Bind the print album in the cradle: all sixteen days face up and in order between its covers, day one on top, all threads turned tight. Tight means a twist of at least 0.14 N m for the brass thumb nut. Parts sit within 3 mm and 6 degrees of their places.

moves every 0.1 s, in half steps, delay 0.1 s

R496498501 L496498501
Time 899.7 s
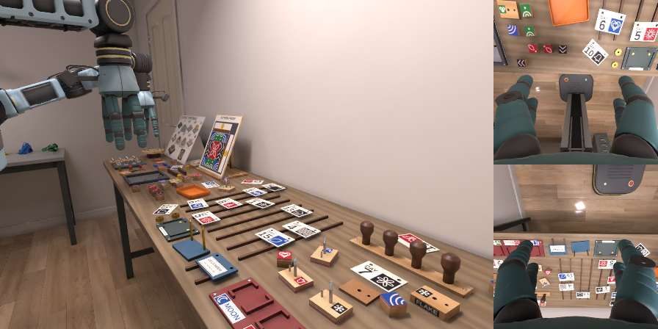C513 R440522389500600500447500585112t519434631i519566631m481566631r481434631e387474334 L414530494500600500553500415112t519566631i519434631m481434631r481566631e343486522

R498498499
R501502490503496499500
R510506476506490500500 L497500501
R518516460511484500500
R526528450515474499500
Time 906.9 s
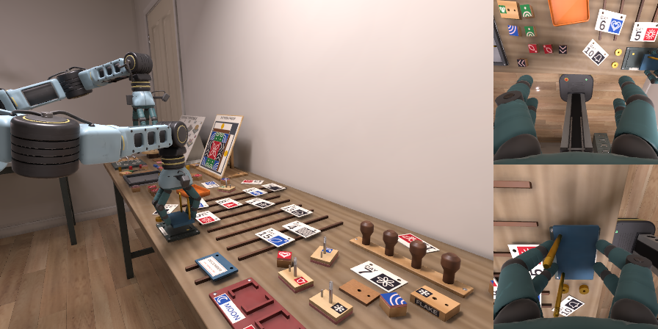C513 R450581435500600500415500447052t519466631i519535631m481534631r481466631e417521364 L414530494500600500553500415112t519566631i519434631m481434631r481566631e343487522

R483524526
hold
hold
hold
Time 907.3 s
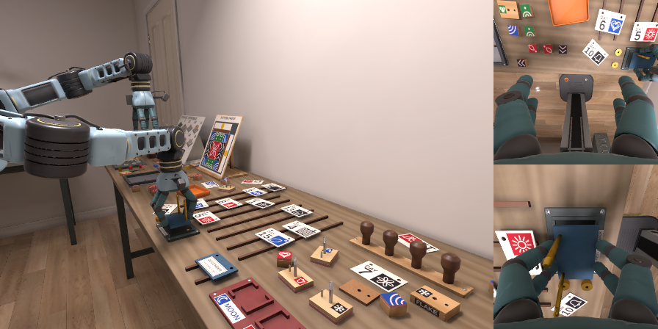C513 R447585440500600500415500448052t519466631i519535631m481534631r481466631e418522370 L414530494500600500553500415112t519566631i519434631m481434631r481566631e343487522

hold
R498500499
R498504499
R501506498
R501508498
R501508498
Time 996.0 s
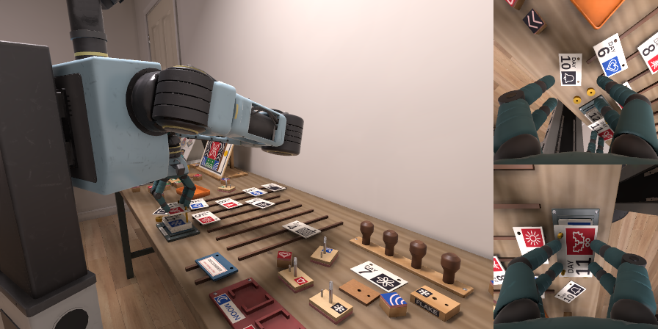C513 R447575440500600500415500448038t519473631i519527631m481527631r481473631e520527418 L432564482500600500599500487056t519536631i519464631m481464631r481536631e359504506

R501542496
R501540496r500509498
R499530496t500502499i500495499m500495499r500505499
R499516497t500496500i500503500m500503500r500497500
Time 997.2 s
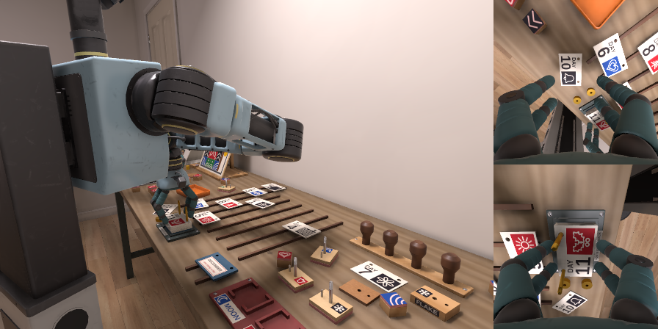C513 R448583440500600500415500448055t519464631i519535631m481536631r481464631e520530417 L432564482500600500599500487056t519536631i519464631m481464631r481536631e359504506

R516418497500498500500 L486566493
R535408495500496500500 L484582492
R570430493500494500500 L486576491
R601460489500490500500 L490558492
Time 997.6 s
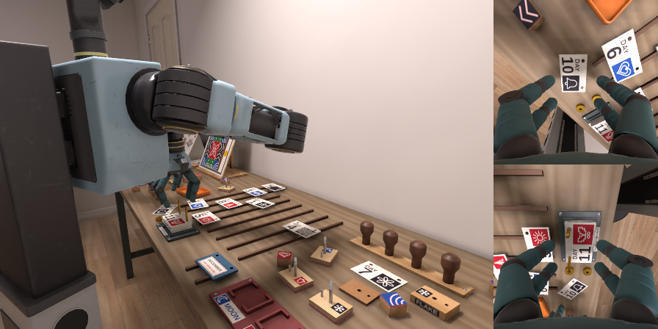C513 R451569440500600501415500447055t519464631i519536631m481536631r481464631e522525417 L429576481500600500599500487056t519536631i519464631m481464631r481536631e358509506

R625484488498488499500 L494532494
R632494487499488497500 L498514495502500501500
R634496487499488497500
R632496487501488498500
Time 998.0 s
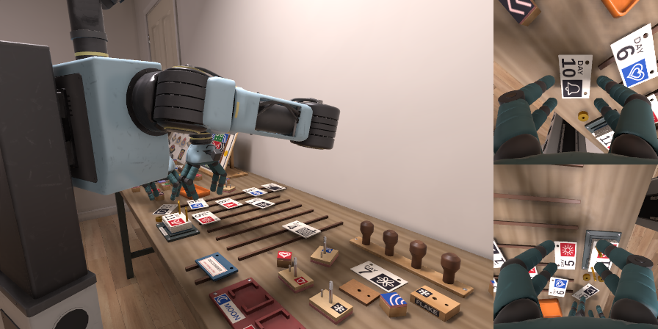C513 R472566438499600500419500441055t519464631i519536631m481536631r481464631e535521401 L428581480500600500599500487056t519536631i519464631m481464631r481536631e357512505

R632496487501488498500
R632496487501488498500
R633496489499488497500
R633496489499488497500
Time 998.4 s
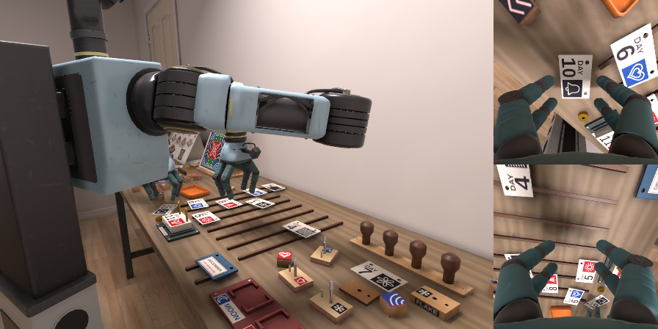C513 R495565436499600501424500436055t519464631i519536631m481536631r481464631e542517379 L428581480500600501599500487056t519536631i519464631m481464631r481536631e358512505

R631496488501490498500
R631498488501490498500
R632496487501488498500
R632496487499488497500
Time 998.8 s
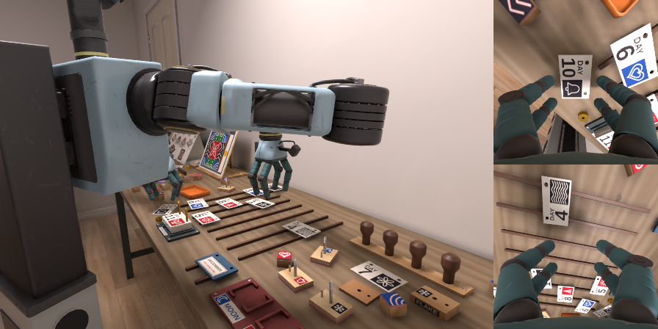C513 R517565435499600500428500431055t519464631i519536631m481536631r481464631e542513364 L428581480500600501599500487056t519536631i519464631m481464631r481536631e358512505

R631496488499488497500
R631496488501488498500
R631496488501488498500
R631496488501488498500
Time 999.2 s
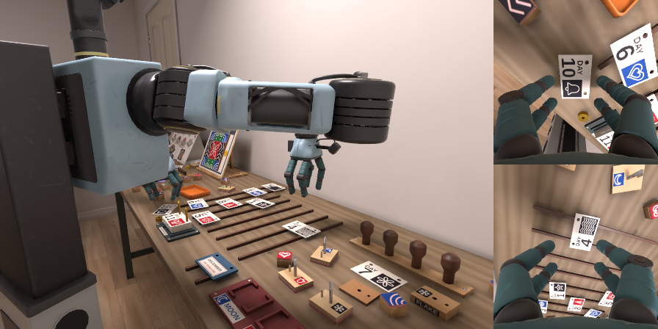C513 R540564434499600500433499425055t519464631i519536631m481536631r481464631e541511357 L428581480500600501599500487056t519536631i519464631m481464631r481536631e358512505

R629496488501488498500e503494510
R625496488501490498500e505494521
R605496490499492496500
R579498492499494496500
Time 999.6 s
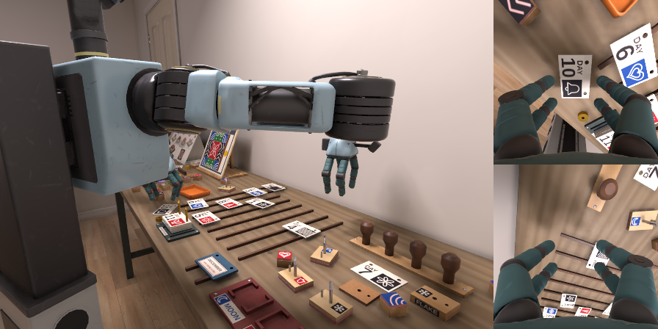C513 R562564432498600500439499421055t519464631i519536631m481536631r481464631e541510358 L428581480500600501599500487056t519536631i519464631m481464631r481536631e358512505

R544498494
R520498498501498498500
hold
hold
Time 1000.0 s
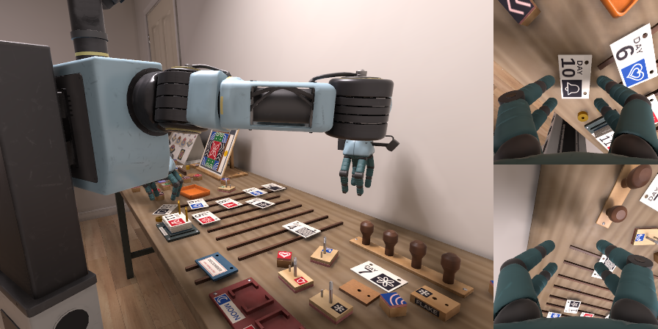C513 R571564431499600500440500420055t519464631i519536631m481536631r481464631e541510360 L428581480500600501599500487056t519536631i519464631m481464631r481536631e358512505

hold
hold
hold
R496498499
hold
hold
R496498499
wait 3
L498516495t500499500i500501500m500501500r500499500
L496534492
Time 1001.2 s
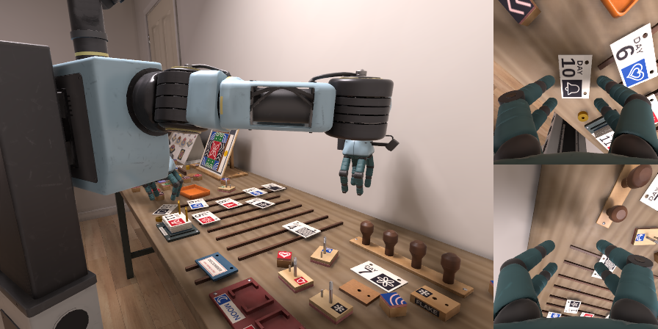C513 R570564431500600500440500420055t519464631i519536631m481536631r481464631e541510360 L428581480500600501599500487056t519536631i519464631m481464631r481536631e358512505

L496550492
L498552495
L497538497
L498520499t500494500i500506500m500506500r500494500
